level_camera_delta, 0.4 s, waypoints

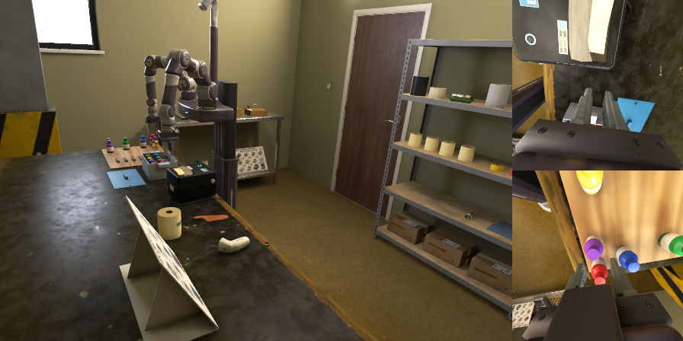R -727 615 2474, 0 100 -1, -88 -1 -48, 46. L -433 540 1731, 0 100 0, -88 0 -48, 22. Base. Camera 1622, 2 33 94, 100 -5 0

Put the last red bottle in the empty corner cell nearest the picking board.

R479499550501499500500 L499500500
